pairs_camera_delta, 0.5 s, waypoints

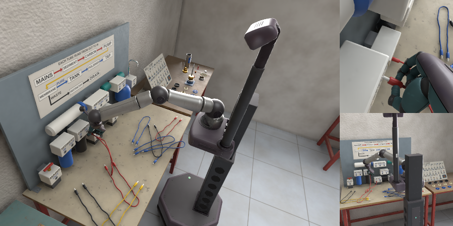R -478 135 1325, -56 73 39, 32 -24 92, 1, tips 18 35 106, 19 57 107, 6 45 62, -10 43 56, -22 42 51. Base. Camera 1161, 14 -78 -62

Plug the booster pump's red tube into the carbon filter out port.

position x=-7 y=-8 z=-2 rotation rx=+0.1 ry=-0.6 rz=-0.5 grip=-1 thumb thumb_x=+4 thumb_y=+27 thumb_z=-19 index index_x=+6 index_y=-25 index_z=-20 middle middle_x=+0 middle_y=+0 middle_z=+0 ring ring_x=+0 ring_y=+0 ring_z=-1 little little_x=+0 little_y=+0 little_z=+0 | base forward=+0 left=+0 turn_left=+0.0
